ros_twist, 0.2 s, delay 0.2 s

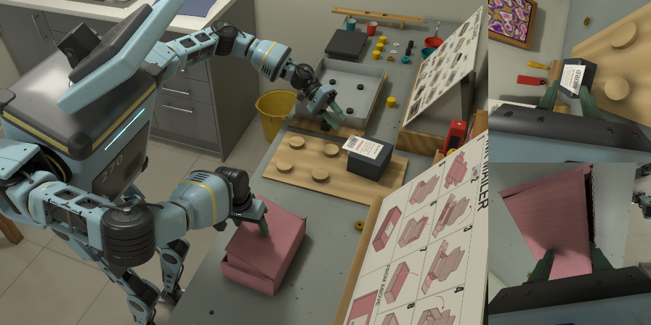R 486 13 106, 18 11 -98, -98 0 -18, 62. L 585 503 138, 80 -45 -40, -43 5 -90, 40. Base. Camera 836 -634 1085, -35 63 -70, 91 42 -7

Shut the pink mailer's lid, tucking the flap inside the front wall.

right_twist: {linear: {x: -0.036, y: 0.036, z: 0.018}, angular: {x: -0.18, y: 0.14, z: -0.12}}
right_gripper: {position: 0.077}
left_twist: {linear: {x: 0.037, y: -0.020, z: -0.080}, angular: {x: 0.00, y: 0.00, z: -0.07}}
left_gripper: {position: 0.040}
cmd_vel: {linear: {x: 0.000, y: 0.000}, angular: {z: 0.00}}
